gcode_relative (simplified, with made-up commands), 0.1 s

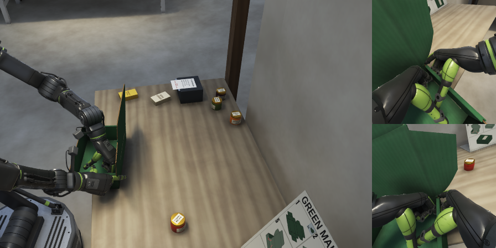R 533 -61 54, 5 77 -64, 97 -20 -16, 74, tips 24 -15 122, 21 106 123, 6 41 64, -9 37 59, -21 38 54. L 506 -58 44, -32 -30 -90, -92 33 22, 69, tips 14 21 119, 12 -87 128, 6 -40 64, -9 -38 58, -21 -37 54. Base. Camera 824 -827 989, -1 75 -67, 100 2 1

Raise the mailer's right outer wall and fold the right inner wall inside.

T1 G91 G1 X-0.2 Y0.3 Z-3.5 A0.0 B0.0 C0.0 S72.6
T1 M100 (index) -0.1 -2.6 0.8
T1 M100 (middle) -0.1 -1.4 -0.6
T2 G91 G1 X0.1 Y-0.2 Z-0.9 A0.0 B0.0 C0.0 S67.7
